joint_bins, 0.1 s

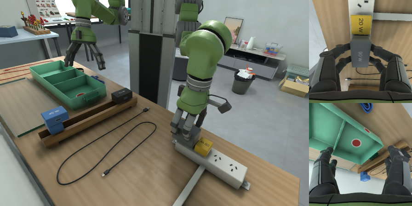R joints -1 -57 40 129 143 118 40, 293 -183 134, 29 6 -96, -19 98 0, 126, tips 18 -74 147, 18 74 147, -18 74 147, -18 -74 147. L joints 13 -10 50 65 132 132 -85, 481 290 76, 1 -1 -100, 92 -39 1, 37, tips 18 26 145, 18 -27 145, -18 -27 145, -18 26 145. Torso joints 748. Base. Camera 855 276 416, -80 -20 -57, -28 96 6

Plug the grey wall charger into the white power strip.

128 128 128 128 128 128 128 255 128 128 128 128 128 128 128 128 128 128 128 128 128 128 128 128 128 128 128 73 128 128 128 128 127 129 128 127 129 128 130 128 128 128 128 128
